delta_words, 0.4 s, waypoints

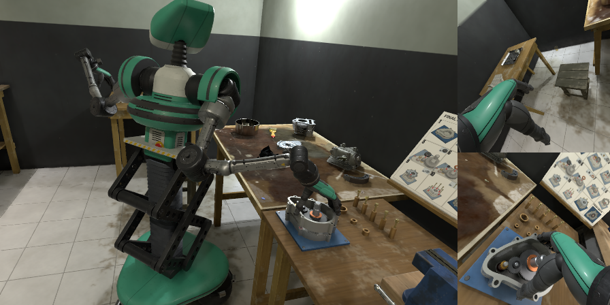R 306 511 762, -3 100 2, 97 2 25, 96, tips 16 -16 121, 21 112 121, 4 110 124, -12 109 121, -28 102 104. L -685 355 1649, 0 100 0, -50 0 -86, 96, tips 15 12 123, 21 -106 124, 4 -106 125, -13 -107 122, -28 -104 102. Base. Camera 581, 2 39 92, 100 -6 0

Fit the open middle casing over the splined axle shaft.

R down 7 tipaway 0t497523503i500474506m501484502r497494502l500501500 L right 0 B500500500
